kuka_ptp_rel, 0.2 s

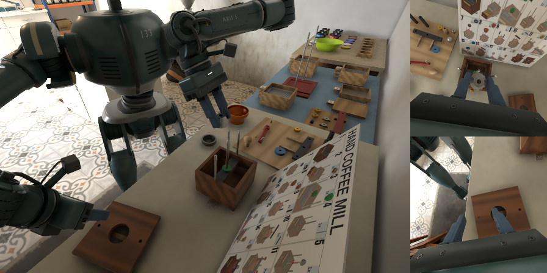R joints 72 44 -73 83 -74 97 -96, 451 -191 93, -36 34 -87, 69 73 0, 59. L joints 113 35 -97 120 82 -98 -68, 437 146 238, 42 25 -87, 50 -87 -1, 36. Torso joints 355. Base. Camera 804 -62 512, -72 32 -62, 42 91 -2

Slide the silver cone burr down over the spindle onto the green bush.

L: PTP_REL {A1 -0.26, A2 0.24, A3 -0.21, A4 -0.44, A5 -0.48, A6 0.29, A7 -0.63}
L: GRIP(1.2)
